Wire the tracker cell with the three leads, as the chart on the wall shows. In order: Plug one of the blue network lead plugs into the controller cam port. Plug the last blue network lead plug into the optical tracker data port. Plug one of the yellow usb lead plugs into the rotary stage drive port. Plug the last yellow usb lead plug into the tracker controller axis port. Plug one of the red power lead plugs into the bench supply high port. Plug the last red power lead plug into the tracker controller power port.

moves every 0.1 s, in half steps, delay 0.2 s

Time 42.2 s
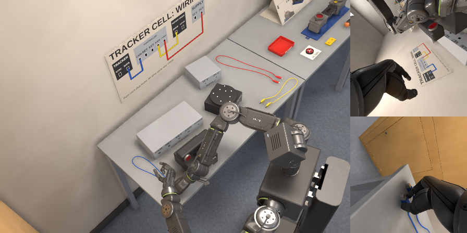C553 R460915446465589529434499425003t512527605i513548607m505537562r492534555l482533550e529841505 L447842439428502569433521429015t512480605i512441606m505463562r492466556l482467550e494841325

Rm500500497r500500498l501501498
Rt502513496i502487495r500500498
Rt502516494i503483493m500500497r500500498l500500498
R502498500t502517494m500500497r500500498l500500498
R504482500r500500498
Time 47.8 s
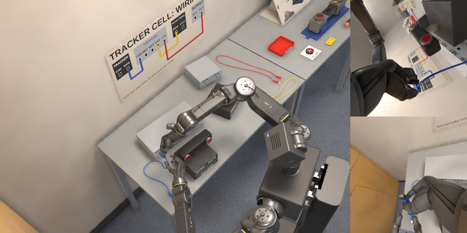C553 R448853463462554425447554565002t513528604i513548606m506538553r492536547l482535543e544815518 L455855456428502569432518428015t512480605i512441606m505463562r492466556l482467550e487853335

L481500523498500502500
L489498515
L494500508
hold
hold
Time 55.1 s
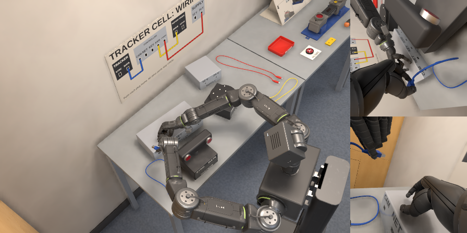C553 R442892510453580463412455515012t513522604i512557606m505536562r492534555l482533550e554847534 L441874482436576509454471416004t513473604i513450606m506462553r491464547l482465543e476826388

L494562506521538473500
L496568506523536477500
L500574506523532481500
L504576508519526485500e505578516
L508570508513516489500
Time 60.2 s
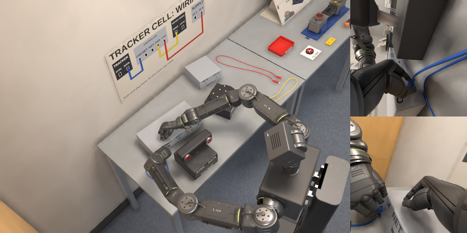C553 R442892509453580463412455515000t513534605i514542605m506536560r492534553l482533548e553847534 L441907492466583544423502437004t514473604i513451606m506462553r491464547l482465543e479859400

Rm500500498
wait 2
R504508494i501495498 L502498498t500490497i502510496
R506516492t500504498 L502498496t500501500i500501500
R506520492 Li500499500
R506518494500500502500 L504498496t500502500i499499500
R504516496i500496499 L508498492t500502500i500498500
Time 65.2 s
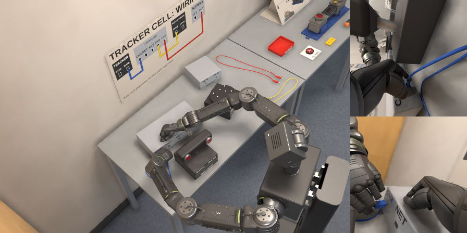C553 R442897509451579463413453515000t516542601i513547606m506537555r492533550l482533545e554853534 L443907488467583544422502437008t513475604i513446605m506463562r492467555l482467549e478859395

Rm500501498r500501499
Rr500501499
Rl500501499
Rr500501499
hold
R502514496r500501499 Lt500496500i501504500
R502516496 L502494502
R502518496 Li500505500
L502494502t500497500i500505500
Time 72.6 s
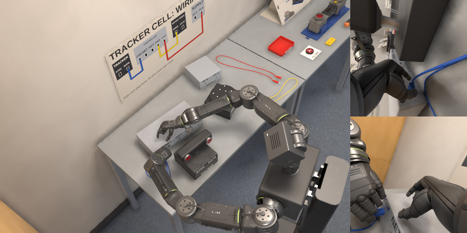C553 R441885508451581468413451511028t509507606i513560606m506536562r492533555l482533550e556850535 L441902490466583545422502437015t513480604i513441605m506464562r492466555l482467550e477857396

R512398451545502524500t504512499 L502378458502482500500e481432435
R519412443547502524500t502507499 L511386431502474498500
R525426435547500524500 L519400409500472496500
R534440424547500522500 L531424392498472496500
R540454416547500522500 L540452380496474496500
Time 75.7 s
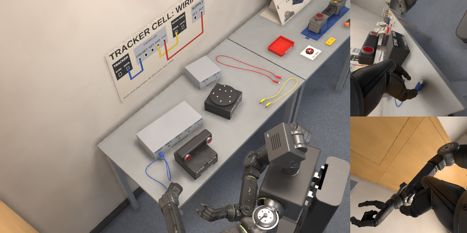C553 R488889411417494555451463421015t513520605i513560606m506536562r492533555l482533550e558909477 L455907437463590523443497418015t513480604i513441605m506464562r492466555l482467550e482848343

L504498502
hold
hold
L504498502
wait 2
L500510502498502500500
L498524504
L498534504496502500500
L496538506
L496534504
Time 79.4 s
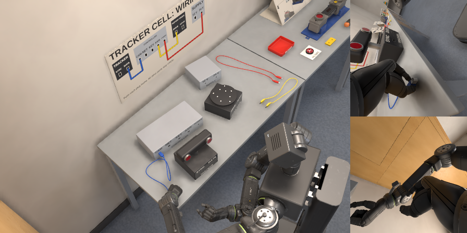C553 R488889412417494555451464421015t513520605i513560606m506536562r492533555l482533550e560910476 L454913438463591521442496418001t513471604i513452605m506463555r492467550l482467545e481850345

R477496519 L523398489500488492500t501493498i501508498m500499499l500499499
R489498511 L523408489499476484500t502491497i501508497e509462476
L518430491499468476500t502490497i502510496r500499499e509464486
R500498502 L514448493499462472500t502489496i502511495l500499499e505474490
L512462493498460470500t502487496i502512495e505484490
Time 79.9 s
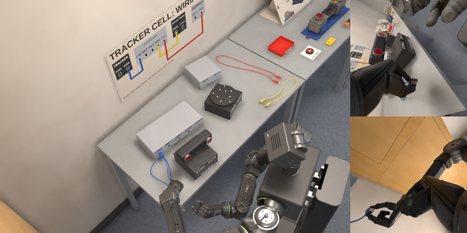C553 R483889415417494555451464421015t513520605i513560606m506536562r492533555l482533550e559909478 L458895436468593517451499413000t513470604i514453605m506463553r492466548l482466544e483843340

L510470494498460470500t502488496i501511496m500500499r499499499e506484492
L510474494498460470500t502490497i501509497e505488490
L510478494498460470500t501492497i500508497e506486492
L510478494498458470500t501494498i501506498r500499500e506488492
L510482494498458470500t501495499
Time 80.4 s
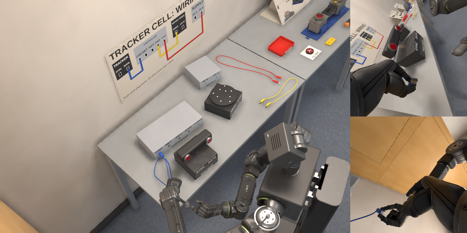C553 R483888415417494555451464421015t513520605i513560606m506536562r492533555l482533550e559909478 L460889434484598510477506403000t514470604i514453605m506462552r491465547l482465543e484840339

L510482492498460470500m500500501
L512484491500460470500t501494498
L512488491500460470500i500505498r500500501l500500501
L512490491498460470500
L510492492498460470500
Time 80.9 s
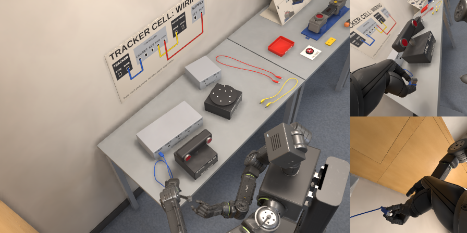C553 R483889415417494555451464421015t513520605i513560606m506536562r492533555l482533550e559910478 L462886432501600507504507400000t514470604i514453605m506463553r491464547l482465543e485838337

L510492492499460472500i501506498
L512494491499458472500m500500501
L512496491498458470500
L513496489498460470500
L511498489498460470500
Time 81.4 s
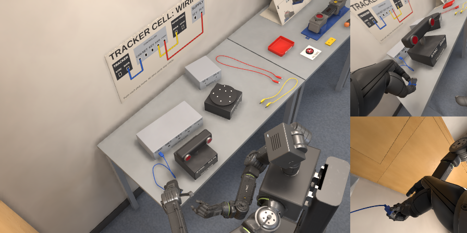C553 R483889415417494555451464421015t513520605i513560606m506536562r492533555l482533550e559910478 L464885430520597510535502406000t514470604i513453605m506463554r492464548l481465544e487838334

L511498489498460470500
L513498489500460470500
L513498489500460470500e511494485
L513500487500460470500
L513500487498460470500
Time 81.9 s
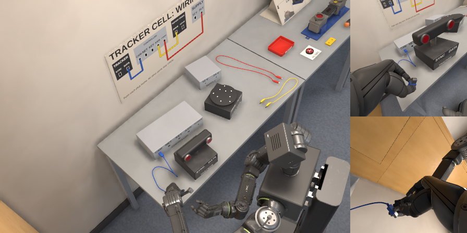C553 R483889415417494555451464421015t513520605i513560606m506536562r492533555l482533550e559910478 L467885428535592516557493418000t514470604i513453605m506462554r492464548l481465544e489838332

L513500487498460470500
L513500487498458470500
L513500485498458470500
L515500485498460470500
L515500485498460470500
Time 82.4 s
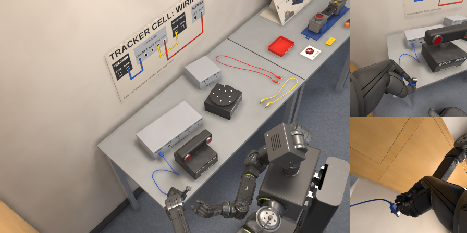C553 R483889415417494555451464421015t513520605i513560606m506536562r492533555l482533550e559910478 L469885426549582529576477439000t514470604i513452605m506462554r492464548l481465544e492838328

L515500485500460470500
L515500485501460472500
L513500485501466476500
L513498489499474480500
L510498494499482486500
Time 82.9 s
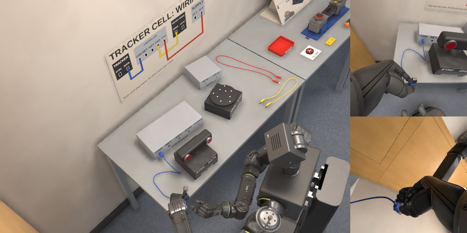C553 R483889415417494555451464421015t513520605i513560606m506536562r492533555l482533550e559910478 L472885423554572544583461461000t514471604i513452605m506462554r492464548l481465544e495839324

L506498498
hold
hold
hold
hold
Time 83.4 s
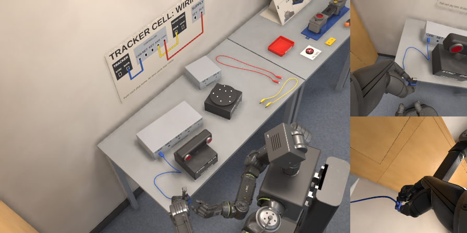C553 R483889415417494555451464421015t513520605i513560606m506536562r492533555l482533550e559910478 L473885422555569548584456468001t514471604i513452605m506462554r492464548l481465544e496839323

hold
hold
hold
hold
hold
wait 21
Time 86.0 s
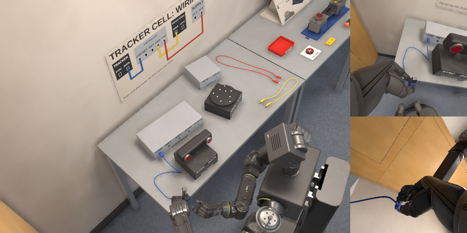C553 R483889415417494555451464421015t513520605i513560606m506536562r492533555l482533550e559910478 L473885422555569548584456468002t513472604i513451605m506462554r492464548l481465544e496839323

hold
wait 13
R500498504500500496500
R496496508503500490500
R495494512505500484500
R491494514507498480500
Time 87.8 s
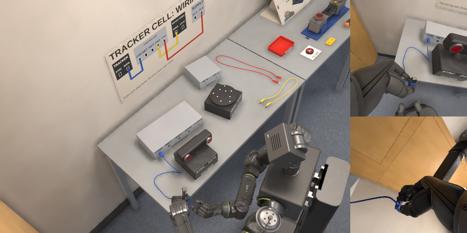C553 R482889415417494555450464421015t513520605i513560606m506536562r492533555l482533550e559910478 L473885422555569548584456468002t513472604i513451605m506462554r492464548l481465544e496839323

R485494517507498482500
R479494519505500486500
R475496519503500490500
R477498519
R485498515
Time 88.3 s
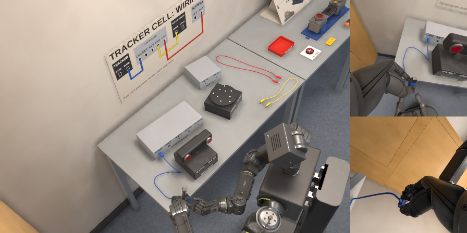C553 R479888418416502555447474419015t513520605i513560606m506536562r492533555l482533550e558909480 L473885422555569548584456468002t513472604i513451605m506462554r492464548l481465544e496839323

R492498508
hold
hold
hold
hold
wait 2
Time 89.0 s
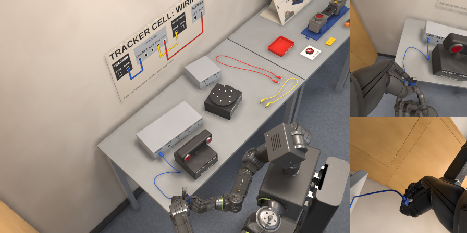C553 R476888420416503555446475419015t513520605i513560606m506536562r492533555l482533550e557908481 L473885422555569548584456468002t513472604i513451605m506462554r492464548l481465544e496839323

hold
Rt500504500i500493500
Rt500505500i500492500
Ri500492500
Rt500504500i501492500
Rt500504500i501492500
Rt500501500i501495499
Rt500506498i501492497m500500499
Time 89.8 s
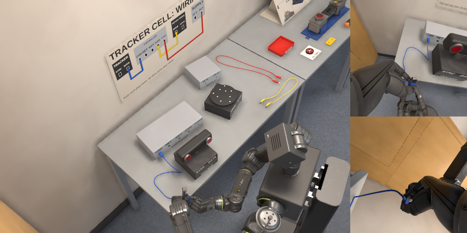C553 R476888420416503555446475419006t513525605i513551607m506536562r492533555l482533550e557908481 L473885422555569548584456468002t513472604i513451605m506462554r492464548l481465544e496839323

Rt501510496i502490495m500500497r500500498l500500498
Rt501512496l501500498
Rt502514496i502489496m500500497r500500497
Rm500500497l501501498
Ri502487496r500500498l500500498
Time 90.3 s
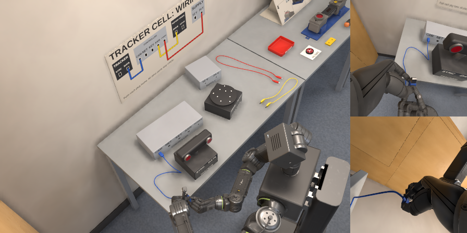C553 R476888420416503555446475419002t513527604i514546605m506536559r492533553l482533548e557908481 L473885422555569548584456468002t513471604i513452605m506462554r492464548l481465544e496839323

Rt501512497m500500497r500500498l500500498
hold
Rm500500497r500500498l500500498
Rt502518494i502482493r500500498 Lt501496499i501505499
Rt503522492i504477490m500501498 Lt500499500i500501500
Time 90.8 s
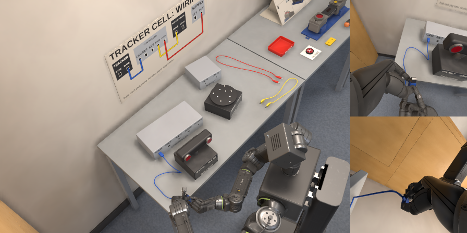C553 R476888420416503555446475419003t513526605i514548607m506536555r492533551l482533545e557908481 L473885422555569548584456468002t513472604i513451606m506462554r492464548l481465544e496839323

Rt503523492r500501499l500501499 Lt500501500i500499500
Ri500477489m500501499 Lt501502500i500499499
Rt504523492i504477490r499501499l500501499 Lt500502500i500498500
Lt500503500i500497500
Lt499505500i499494500m500500502r500500501l500500501
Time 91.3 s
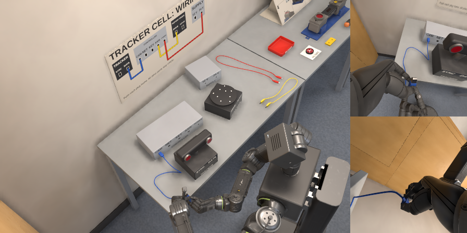C553 R476888420416503555446475419005t512525605i513548607m506538553r492534548l482534544e557908481 L473885422555569548584456468005t513474604i513449605m506462554r492464548l481465544e496839323

Lt499503500
Rr500501499 Li499497500m500502504r500502504l501502503
Li500499500m499500503r500501503l500501503
Lm499500502
Lm500500502r500501503l501501502
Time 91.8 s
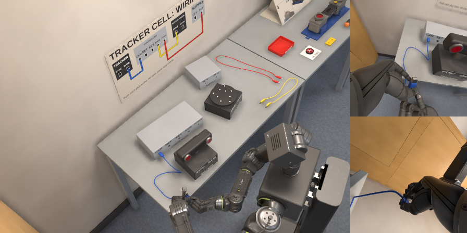C553 R476888420416503555446475419005t513525605i513548607m506538553r491535547l482535543e557908481 L473885422555569548584456468011t513477604i512444606m506464557r492465551l482466546e496839323

Lm500500502l501501502
Lr500501503l501501502
L500496500m500500502
L496488494m500500502l500500501
L485476487
L475462477
R504502502 L471456471m500500501
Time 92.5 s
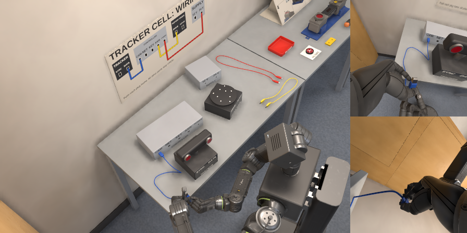C553 R476888420416503555446475419005t513525605i513548607m506538553r491535547l482535543e557908481 L472884422555569548584456468011t512477604i513444606m505464561r492466555l482468549e496839323

R510508507 L473458473
R512512509 L479468479
L487480489
L496488494
hold
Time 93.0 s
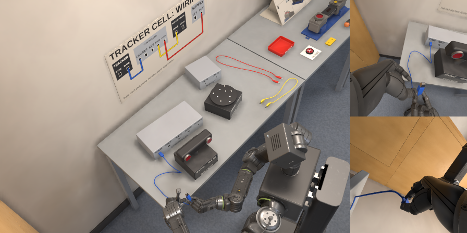C553 R477889421416503555447475419005t513525605i513548607m506538553r491535547l482535543e558909482 L467877417555569548584456468011t512477604i513444606m505464562r492466555l482468550e498839321

hold
R504498502
hold
R504496502e496492504 L502496502
R502488502e496484502 L502488502e500484500
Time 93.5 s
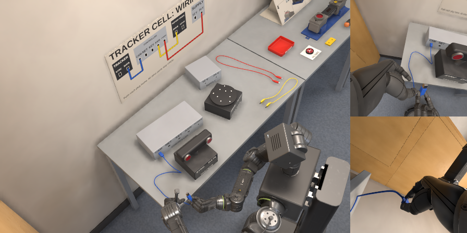C553 R477890422416503555446475419005t513525605i513548607m506538553r491535547l482535543e558909482 L466876416555569548584456468011t512477604i513444606m505464562r492466555l482468550e498838321

R502474500e496470502 L502474502e500470500
R502458500e498458500 L504458502e500456500
R504440500e496448498 L504442500e500448500
R504432500e496444498 L504434500e500444500
R502434502e496442498 L504436500e500444500
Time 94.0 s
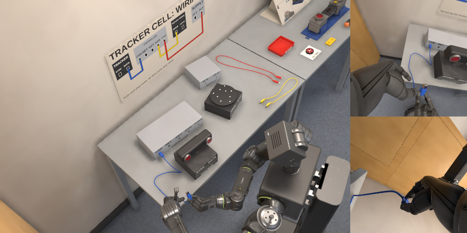C553 R477884422416503555446475419005t513525605i513548607m506538553r491535547l482535543e558903483 L466870416555569548584456468011t512477604i513444606m505464562r492466555l482468550e498833321

R502440502e498442500 L502440502e498444500
R502440502e500442500 L502440502e498442502
R502442502e500442500 L502440502e498442500
R504440500e500442500 L504440502e500442500
R504442500e500442500 L504440502e500442500
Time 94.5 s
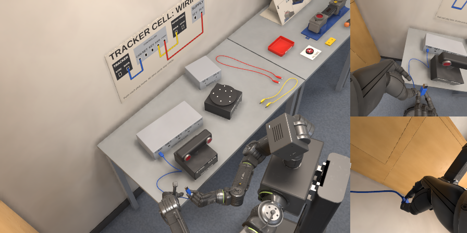C553 R477873422416503555446475419005t513525605i513548607m506538553r491535547l482535543e557894483 L466859416555569548584456468011t512477604i513444606m505464562r492466555l482468550e498824321

R504440500e500442500 L504440502e500442500
R502442502e500442500 L502442500e500442500
R502446502e500442500 L502446500e500444500
R502458502e502446502 L502456500e500448500
R504472500 L504472502e500462500
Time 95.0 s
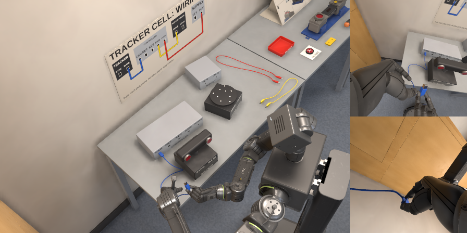C553 R478861422416503555447475419005t513525605i513548607m506538553r491535547l482535543e557882483 L466848416555569548584456468011t512477604i513444606m505464562r492466555l482468550e498812321

R504486500i504478491r500501500l500501500 Le500478500
hold
hold
hold
hold
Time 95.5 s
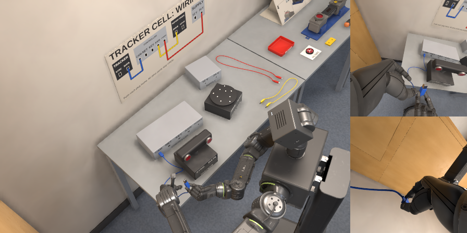C553 R478857422416503555446475419004t513526605i513549607m506538553r492536547l482536543e558876483 L466843416555569548584456468011t512477604i513444606m505464562r492466555l482468550e498805321

R511502511498502494500 L506502506502506506500t500496500i500505500
R519510521493504486500 L509506512505512514500i500506500
R532520536489506475500 L513512521509520522500t500496500i500506500
R543530550484510465500e548524508 L515516529512526529500t500496500i501506500
R551538559482510457500e566532505 L518518535514530533500t500496500i501506500
R555544565480512455500e580536498 L518520539514532535500t500496500i501506500
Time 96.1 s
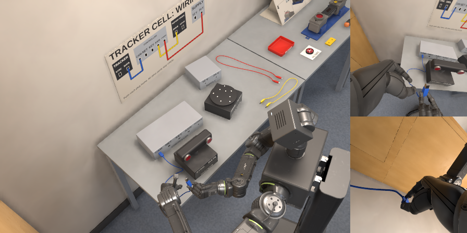C553 R480860425418513556443477421004t513526605i513549607m506538553r492536547l482536543e560877484 L467845418553571546584463461005t513473604i513449606m505464562r492466555l482468550e498805321

R560550569480510453500e586534498 L520520539516532535500t500496500i501506499
R560554573478510453500 L518518541516534537500t500496500
R560558575476510453500 L518520541516534537500t500496500
R560562577476510455500 L518518543514534537500t500495500i500501500
R560568581474510455500e583512520 L518520543514534535500t500497500i499500500
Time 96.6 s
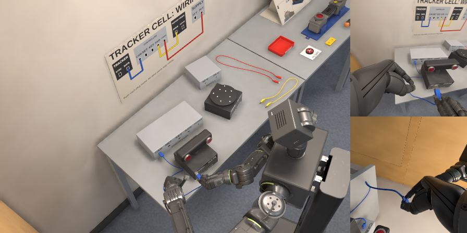C553 R491870438431545557432486428004t513526605i513549607m506538553r492536547l482536543e575883485 L470849426544579542579488440000t513468605i514457605m505464562r492466555l482468550e496806323

R560572583474510455500e596514503 L518520543514534537500t501494498i501506498m500500499
R560576585472510455500e596510507 L518520543514534537500t501486495i502515494m500500497r500500498l500499498
R558578585472510459500 L520520541514534537500t501494498i501504498l501500498
R550580580478508467500 L518520543514536535500t500496499i498499500m500500497r500500497l501500498
R542580572485506477500 L518522545514536535500t501497500m499500500r500500499
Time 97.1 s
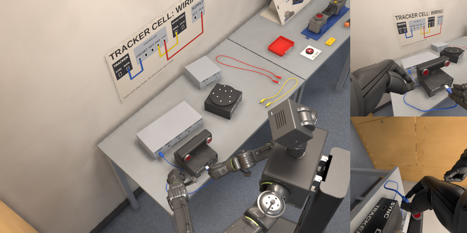C553 R505887456455575548424496435004t513526605i513549607m506538553r492536547l482536543e595885490 L472854435532585541560515421000t512466605i519461605m505463560r492466554l482467548e492808328

R531574561491504486500 L516522545514534535500t501493498i499505498m500500499r500499499l500499500
R525568551 L516524543514534537500r500499499l500499499
R520560541 L518526543512534537500
R518552533 L518528543512534537500m500500499r500500499
R513536523 L518530543512534537500r500500499
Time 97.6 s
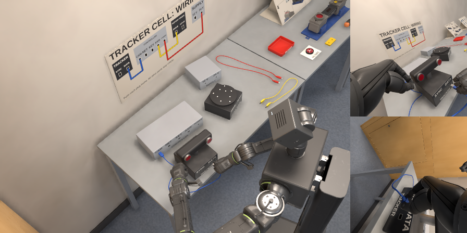C553 R511902468464583544422500437004t514527605i513549607m506538553r492536547l482536543e607882499 L475859444521588542533534412000t511465605i514457605m505463559r492466552l482466547e487812334

L518532543512534537500t501495498i501505498
R504508506 L518534543512534537500m500500499
L518536541514534537500
L518538541514534539500
L518540539514534539500
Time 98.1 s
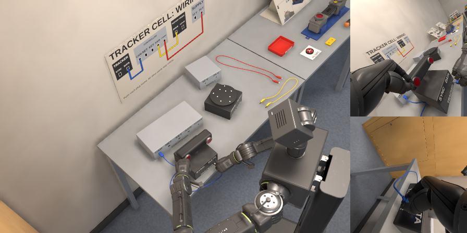C553 R512907471465583544422500437004t514527605i513549607m506538553r492536547l482536543e610881501 L477865452510589545504545411000t511465604i515457605m505463557r492466551l482466547e484817340

L518544539512532539500t502496499
L518548539512532539500i501504499
L518550539512532539500
L518556537512532537500t501496498
L518564533512530535500
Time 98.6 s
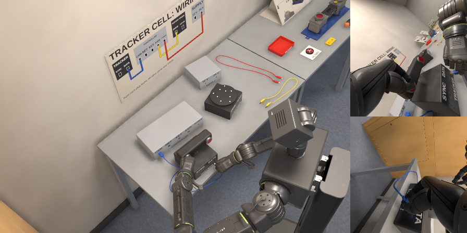C553 R512907470465583544422500437004t514527605i513549607m506538553r492536547l482536543e610881501 L480875461496585552468549419000t512465604i515456606m505463557r492466551l482466547e483834348

L515574527512526531500e520572535
L511576517
L508570510505508512500
L504548504
hold
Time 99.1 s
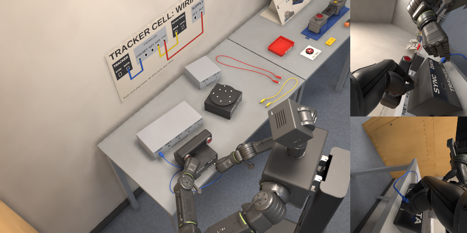C553 R512907471465583544422500437004t514527605i513549607m506538553r492536547l482536543e610881501 L482889466490580559447546429000t512465604i516457606m505463557r492466551l482466547e487847354

L502510500500500502500
hold
hold
hold
hold
hold
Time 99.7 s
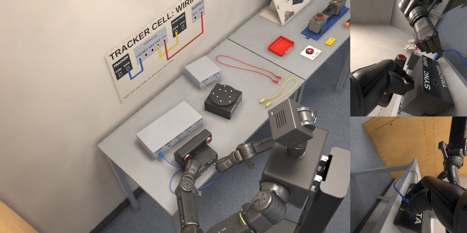C553 R512907470465583544422500437004t514527605i513549607m506538553r492536547l482536543e610881501 L482892466489580559447546429000t512465604i516457606m505463557r492466551l482466547e488850355

hold
R502498498
hold
hold
Li500503499
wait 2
R498500502500498500500
R496498504500494498500
R494498504502492498500
R494496506502492498500
hold
Lt500497499
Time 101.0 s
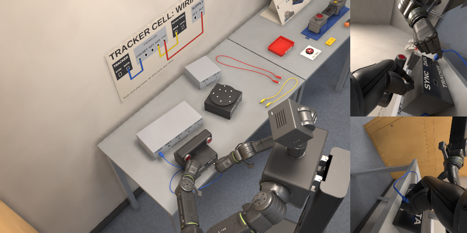C553 R511907471464583543424501435004t514527605i513549607m506538553r492536547l482536543e609880502 L482892466489580559447546429000t512465604i516457606m505463557r492466551l482466547e488850355

hold
hold
hold
R498500502
R496498504500498500500
R496498506
